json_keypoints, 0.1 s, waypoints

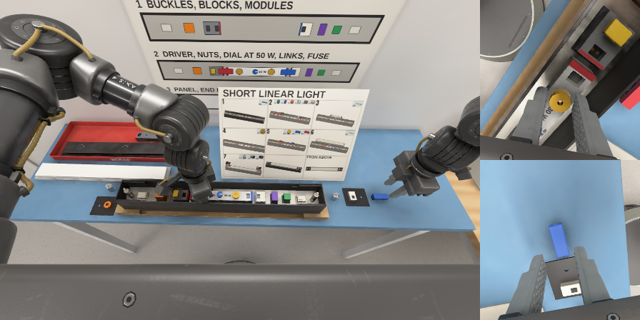R 385 -453 928, 0 0 -100, -100 3 0, 31. L 372 110 926, 0 0 -100, 93 38 0, 28. Base. Head 0 57. Camera 120 0 1499, 54 0 -84, 0 -100 0
{"right": {"points": [385.0, -452.8, 1047.6, 410.7, -453.6, 927.6, 360.0, -452.2, 927.5]}, "left": {"points": [371.6, 110.1, 1046.1, 393.7, 118.8, 926.1, 349.4, 100.7, 926.2]}, "base": [0.0, 0.0, 0.000], "head": [0.000, 1.001]}

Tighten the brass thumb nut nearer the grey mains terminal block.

{"right": {"points": [384.8, -453.7, 1048.0, 410.6, -454.4, 928.1, 359.9, -453.1, 927.9]}, "left": {"points": [371.8, 109.9, 1046.5, 381.3, 122.8, 926.5, 362.8, 96.7, 926.5]}, "base": [0.7, 0.0, 0.000], "head": [0.010, 0.996]}
